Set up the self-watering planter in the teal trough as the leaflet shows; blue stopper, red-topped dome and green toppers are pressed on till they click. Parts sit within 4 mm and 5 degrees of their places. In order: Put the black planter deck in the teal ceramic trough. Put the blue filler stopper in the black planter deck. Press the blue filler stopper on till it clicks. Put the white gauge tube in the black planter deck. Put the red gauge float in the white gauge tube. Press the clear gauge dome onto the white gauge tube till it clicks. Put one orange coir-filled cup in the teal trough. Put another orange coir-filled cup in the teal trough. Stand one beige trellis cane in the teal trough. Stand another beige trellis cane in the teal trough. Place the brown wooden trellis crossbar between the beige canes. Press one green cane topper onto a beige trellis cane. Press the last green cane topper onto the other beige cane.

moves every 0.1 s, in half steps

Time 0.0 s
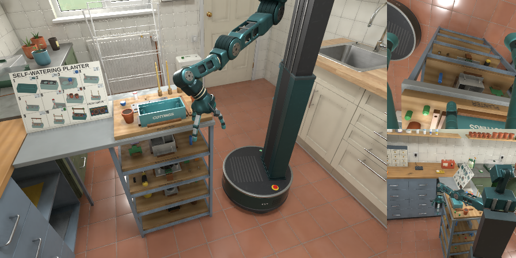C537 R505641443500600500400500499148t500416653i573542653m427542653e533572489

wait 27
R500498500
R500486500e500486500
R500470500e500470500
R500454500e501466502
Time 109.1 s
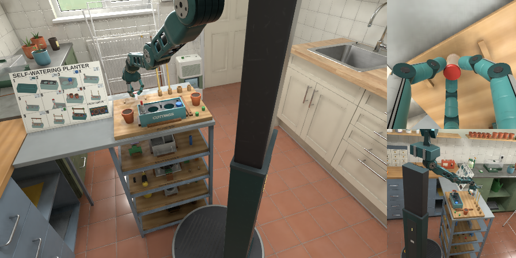C537 R409646539495599511572512431021t500483653i517510653m483510653e461568470

Rt500513493i481489489m520489489
Rt500515492i479488488m521488488
R500488497
R504462488496498498500i480489488
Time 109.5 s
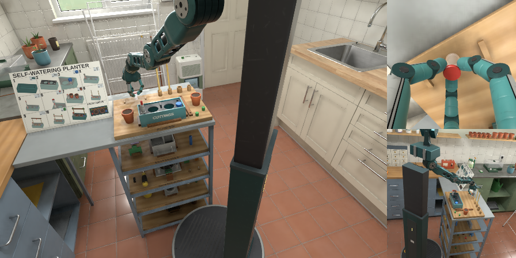C537 R409646538495599511572511431018t500484652i515509652m485509652e462569469

R509442471493494497500
R519440450492488496500
R527448430491484494500
R531450422491482494500
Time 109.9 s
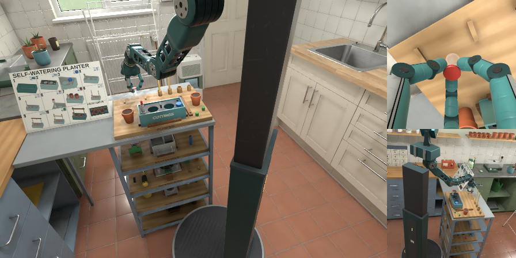C537 R413634529497600506577507436018t500484651i515509652m485509652e467580461

R535446407492480496500
R541442391495476496500
R547438375496472498500
R550436365497468500500
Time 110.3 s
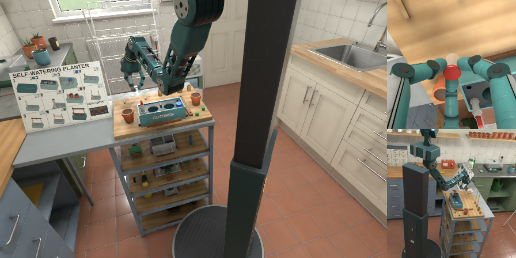C537 R421623508497600503586504449018t500484651i515509652m485509652e475591449

R553440363501468502500
R551450367502470503500
R541468388503476505500
R530490421503484505500
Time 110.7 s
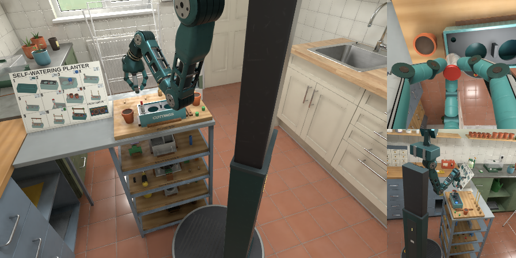C537 R431612482493600506594508468018t500484651i515509652m485509652e484599435

R517504454502490503500
hold
hold
R498500501497500500500
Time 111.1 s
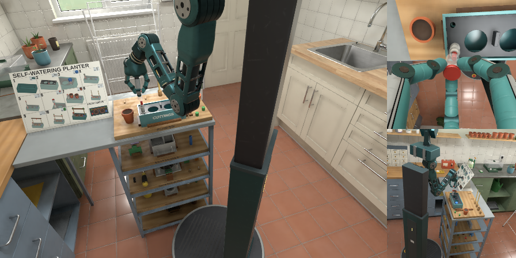C537 R433613476492599507595510472018t500484651i515509652m485509652e487601430

hold
hold
hold
hold
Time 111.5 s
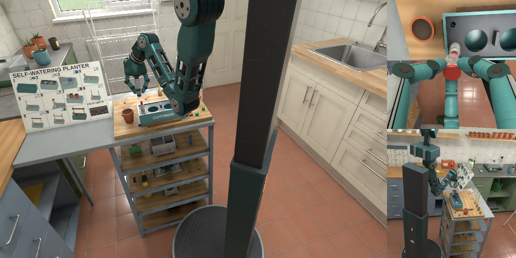C537 R433613476492599506595510472018t500484651i515509652m485509652e487601431

R500510500t500516491i477488485m523487485
R503522500t500519489i474486482m526486482
R503530500i473486481m527485481
R502532499i473486482
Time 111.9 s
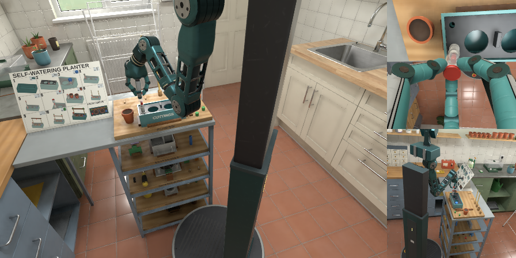C537 R434616476492599506595510472017t500484651i515509652m485509652e489602429

R500526500i473486482m527485482
R499520498
R500516500
R498516501
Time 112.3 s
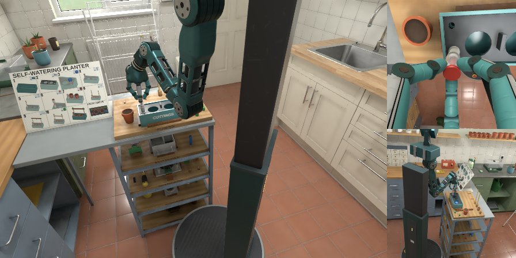C537 R434621476492599506595510472017t500484651i515509652m485509652e491602427

R498514501
R498512501
R500512500i473486482m527485482
R500518500i473486482m527485482
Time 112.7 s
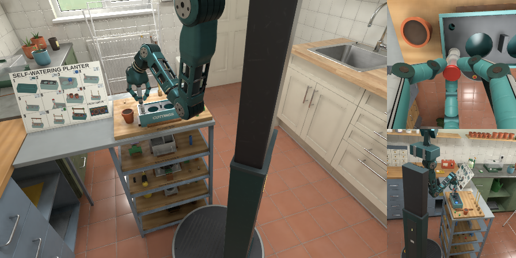C537 R433622476491599506595510472017t500484651i515509652m485509652e491603426

R500522500i473486482m527486482
R500524500i473486482m527486482
R498524501
R498522501499500498500
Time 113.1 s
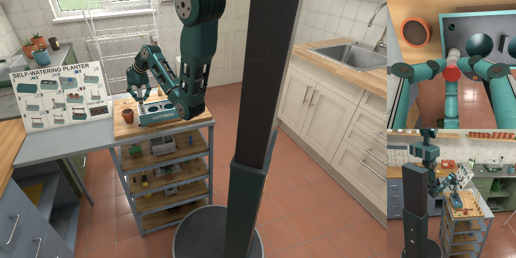C537 R433623476491599507595511472017t500484651i515509651m485509651e492603425

R498516501
R498510501
R498504501
R498498501
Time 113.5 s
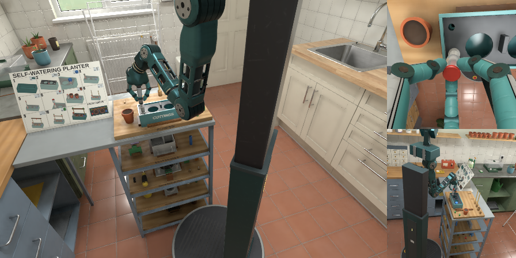C537 R433623476491599507595510472017t500484651i515509651m485509651e491603426

hold
hold
hold
hold
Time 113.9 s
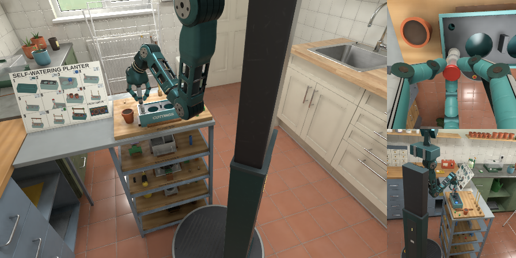C537 R433622477492599506595510472017t500484651i515509651m485509651e491603426

R500500500
Rt500516492i478488487m522488487
R500498500t500506497i491495496m509495496
Rt500499500i501500500m499500500
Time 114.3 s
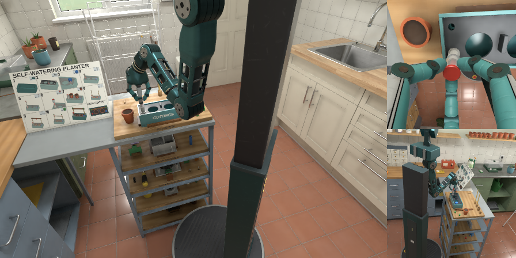C537 R433622477492599506595510472018t500484651i515509652m485509652e491603426

Rt500499500
Rt500499500i501501500m499501500
Rt500498499i501501499m499501499
R500498500t500495500i504502500m496502500
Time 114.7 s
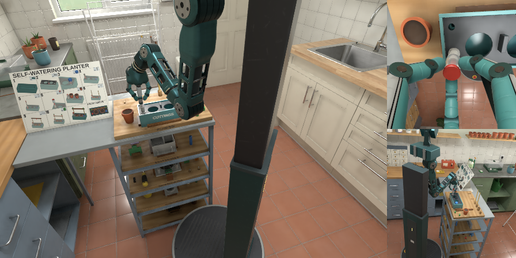C537 R433622477491599506595510472023t500481651i517510652m482510652e491603426

R500482500t500488500i510506500m489506500
R496468501499498498500t500484501i514508501m486508501
R467496509494478492500t500481501i516509501m484509501
R431538517491454484500t500483500i515509500m485508500
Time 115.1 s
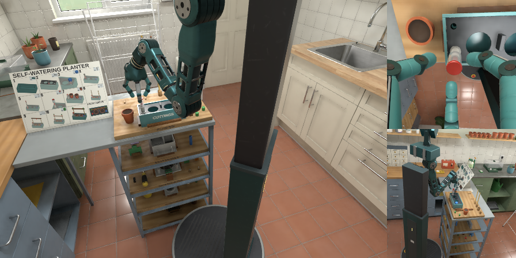C537 R431619477493600505597508477054t500464652i530517653m470518652e487601430

R410562524492440486500t500489500m490506500
R408560523497438492500
R431552517499452498500
R457540508498468501500
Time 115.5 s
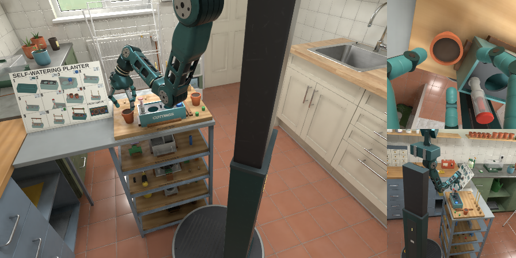C537 R414631481501600500599499516076t500454652i540523652m460523652e476596440

R481522504500484503500
hold
R500502500
hold
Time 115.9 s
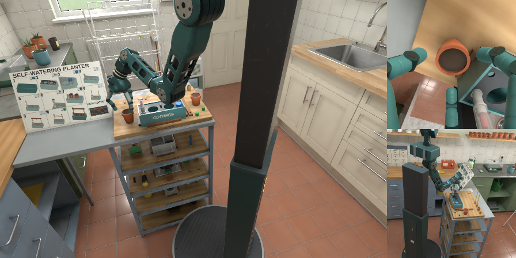C537 R412634481500600500597500523077t500454652i541523652m460523652e474595441

hold
R501518502
R503532500
R504536499
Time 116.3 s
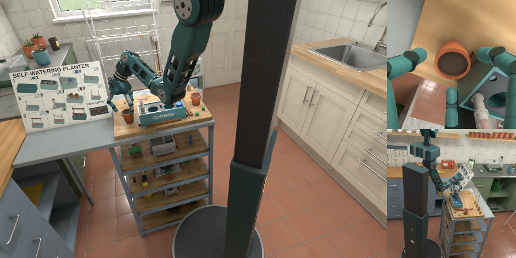C537 R412638481500600499597500523077t500454652i541523652m460523652e475595440

R500528500
R500516500
R500506500
hold
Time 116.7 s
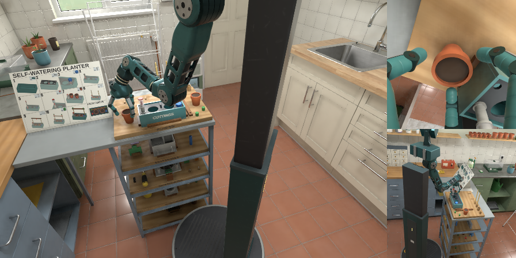C537 R412641481500600500597500523077t500454652i541523652m460523652e475596440

hold
hold
Rt500503500i497498500m503498500
Rt500505500i496498500m504498500
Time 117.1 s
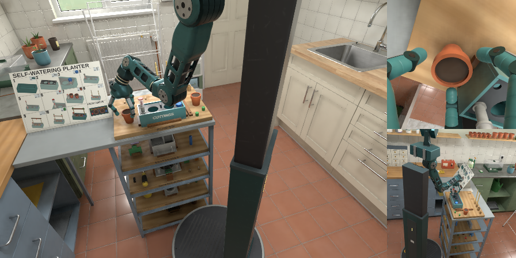C537 R412641481500600500597500523076t500454652i540523652m460523652e475596440

Ri496498500m504498500
Rt500505500i496498500m504498500
Rt500504500i496498500m504498500
Rt500504500i496498500m504498500
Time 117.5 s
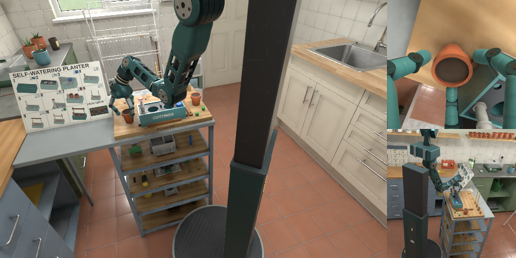C537 R412641481500600500597500523064t500460652i536521652m465520652e475596440

Rt500504500i496498500m504497500
Rt500504500i496498500m504497500
Rt500504500i496498500m504497500
Rt500504500i496498500m504497500
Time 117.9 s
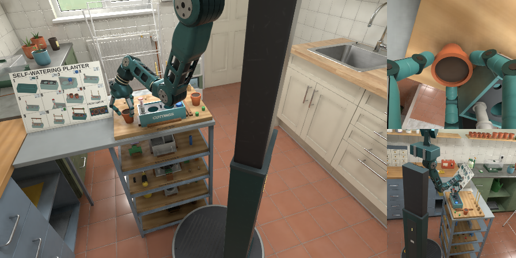C537 R412641481500600500597500523056t500465652i532518652m469518653e475596440

Rt500502500i497498499m503498499
Rt500507498i490495497m510494497
Rt500512496i484491494m516491494
Rt500513496i483490494m517490494
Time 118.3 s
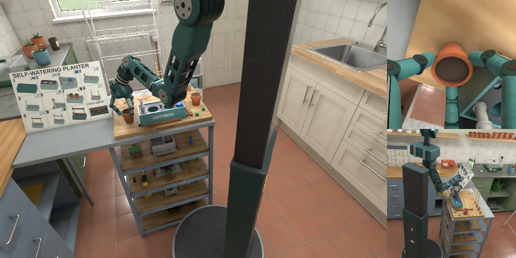C537 R412641481500600500597500523053t500466652i530518652m470517652e475596440

R500492500
R500466500
R504436502
R516410509502504499500
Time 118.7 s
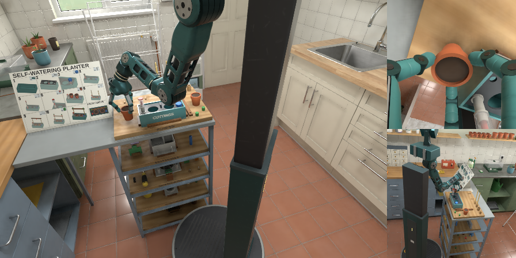C537 R412635481500600500597501523052t500467652i530517652m470517652e475595441

R533398516502508499500
R555400523499512498500
R573414527499514498500
R591442529500516500500
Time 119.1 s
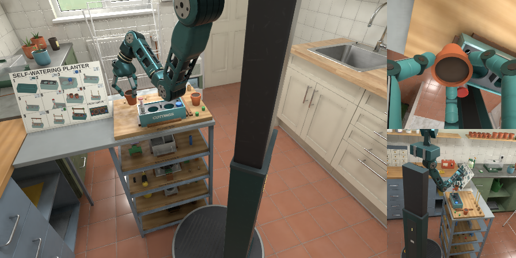C537 R422615486500600500599500516052t500467652i530517652m470517652e475593445

R603476521500518500500
R601520498499514498500
R583548479499510498500
R549558476
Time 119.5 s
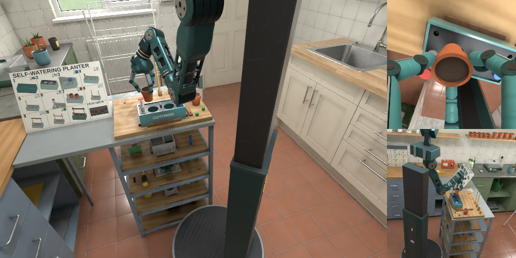C537 R442617487499600500600501506052t500467652i530517652m470517652e486598441

R517548483
R501528492
hold
hold
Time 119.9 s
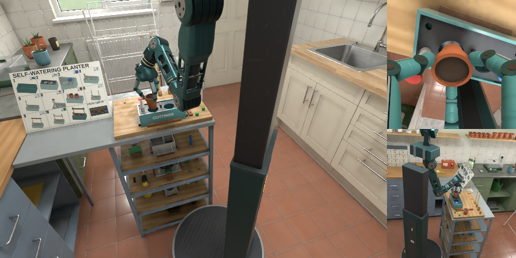C537 R444623484500600500600500505052t500467652i530517652m470517652e489600436

R501500502
hold
hold
R499504496
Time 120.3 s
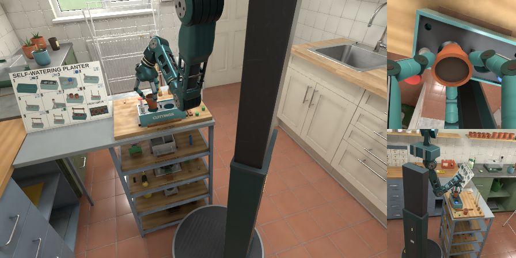C537 R444623484500600500600500505052t500467652i530517652m470517652e489600436

R499510491
R499518491
R500526493
R502538496
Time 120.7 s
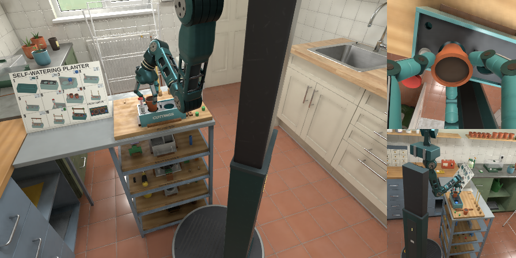C537 R444627483500600500600500505052t500467652i530517652m470517652e490601434

R502546499
R500542500
R500530500
R500514500
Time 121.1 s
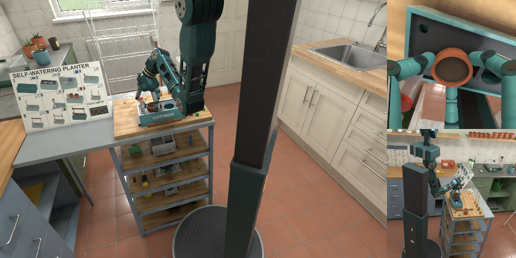C537 R444635483500600500600500505052t500467652i530517652m470517652e492602431

hold
R500500500
hold
hold
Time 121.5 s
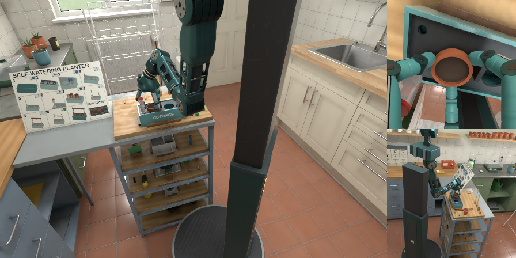C537 R444636483500600500600500505052t500467652i530517652m470517652e492602430

Rt500506498i492495497m509495497
R500498500t500499500i499500500m501500500
Ri501500500m499500500
Rt500499500i501501500m499501500
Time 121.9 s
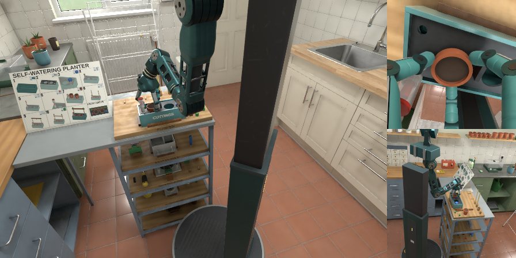C537 R444635483500600500600500505055t500465652i531518652m469518653e492602430

Rt500498500i502501500m498501500
R500494500t500497500i502501500m498501500
R499470498t500495500i503502500m497502500
R500444500
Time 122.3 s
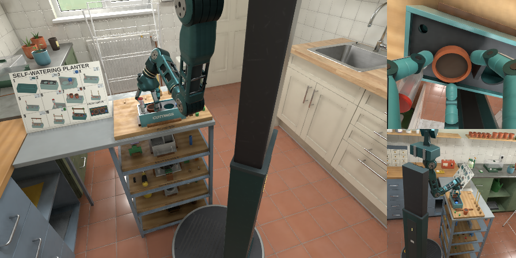C537 R444633483500600500600500505061t500462652i534519652m467519653e492602431

R501432502
R517442510500506500500
R566476542500520500500
R623514575499536498500
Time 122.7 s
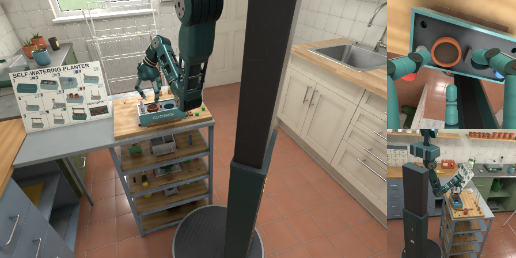C537 R449622486499600501600501500065t500459652i535520652m465520653e491601436

R660536596497548500500
R669536602500550500500
R662534599500548500500
R645532589500544497500
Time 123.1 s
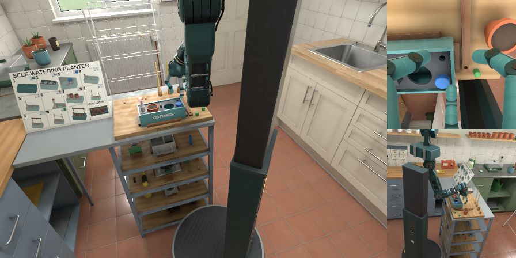C537 R481629506499600500594501467065t500459652i535520652m465520653e501600441

R607530566500534497500
R567524543502520496500
R532514521
R510506508502504499500
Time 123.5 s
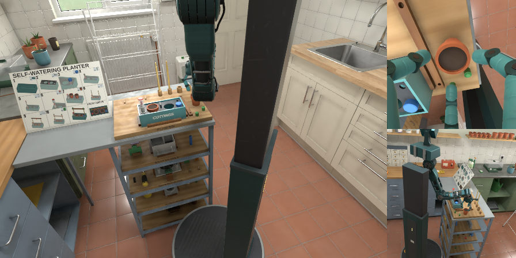C537 R497634516500600500588500452065t500459652i535520652m465520653e506598446

R500502500
hold
hold
hold
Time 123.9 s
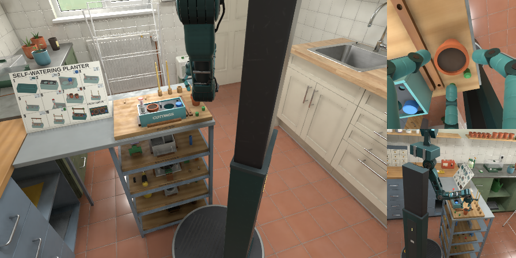C537 R497634516500600500587500451065t500459652i535520652m465520653e506598446

R500514500t500498500i502501500m498501500
R498528501499498498500t500494500i505503500m494503500
R497534500
R497530500
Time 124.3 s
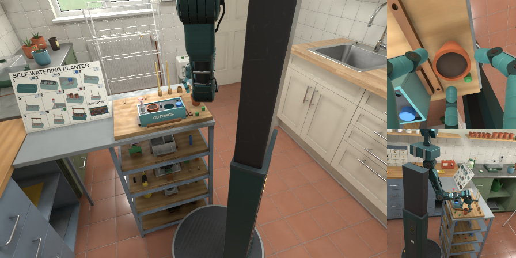C537 R497639516500600499588499452074t500455652i539522652m461522653e505598445

R499518498
hold
hold
hold
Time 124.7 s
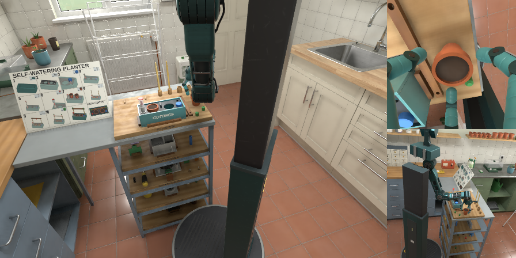C537 R497641516500600499588499452076t500453652i540523652m460523653e505598444

R500500500
Rt500501500i499499500m502499500
Rt500505500i496498500m504497500
hold
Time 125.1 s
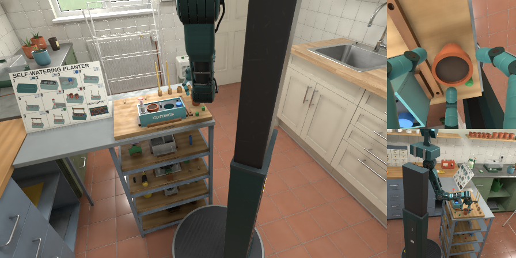C537 R497641516500600500588499452074t500455652i539523652m461523653e505598444

Rt500505500i496498500m505497500
Rt500505500i496498500m505497500
Rt500505500i496498500m505497500
Rt500505500i496498500m505497500
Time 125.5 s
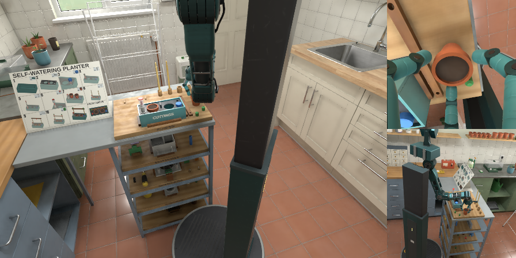C537 R497641516500600500588499452061t500461652i535520652m467519653e505598444

Rt500505500i496498500m505497500
Rt500505500i496498500m505497500
Rt500505500i499500500m501500500
Rt500503499i495497499m506497498
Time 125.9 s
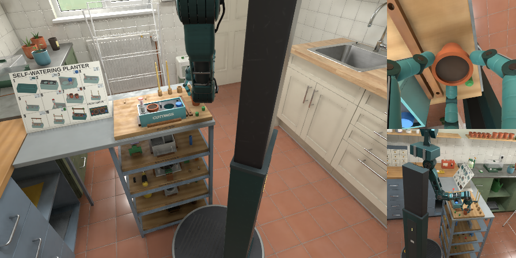C537 R497641516500600500588499452055t500466653i532519653m470518653e505598444

Rt500508497i488493496m513493495
R500498500t500513495i482489493m519489492
R498476497m517490493
R493446493t500512496
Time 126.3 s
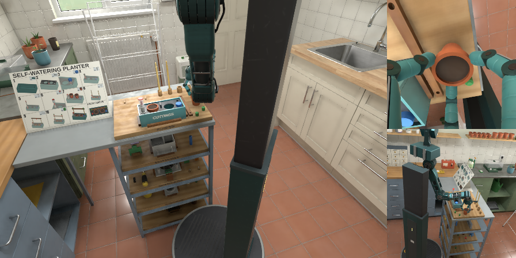C537 R497640516500600499588499452052t500467652i531518652m471517652e505598444

R468418471500496500500
R437406442499492498500
R408416418497492500500
R393434409497494500500
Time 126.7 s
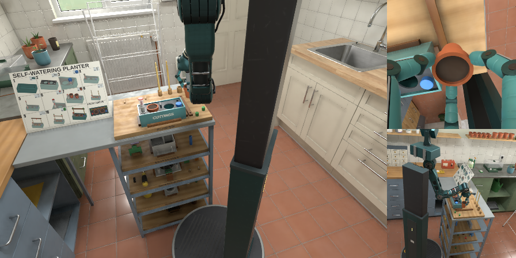C537 R486622506501600500589499455052t500467652i531518652m471517652e502599442

R386468411498502501500
R392496422500508500500
R421522443501510502500
R455532468
